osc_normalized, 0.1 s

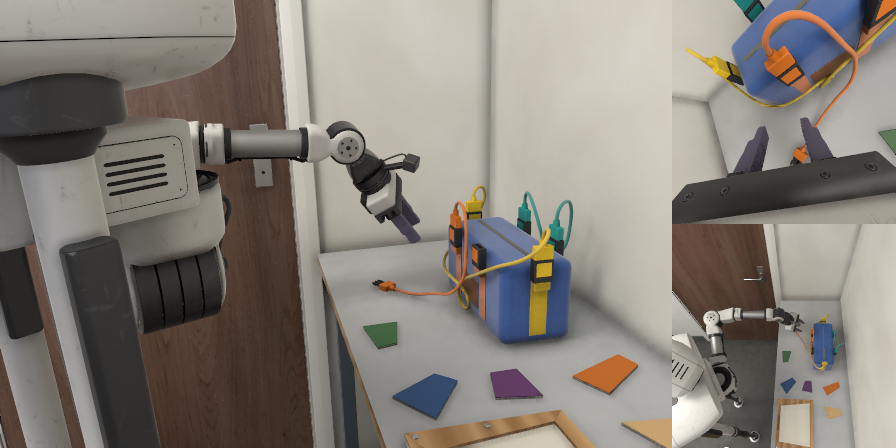R 796 136 143, 56 -20 -80, -71 -62 -34, 46. Base. Camera 1 -567 467, 62 73 -28, 75 -66 -6

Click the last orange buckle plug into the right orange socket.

[-0.010, 0.054, -0.058, 0.200, 0.119, -0.099, 0.17, 0.000, 0.000, 0.000]
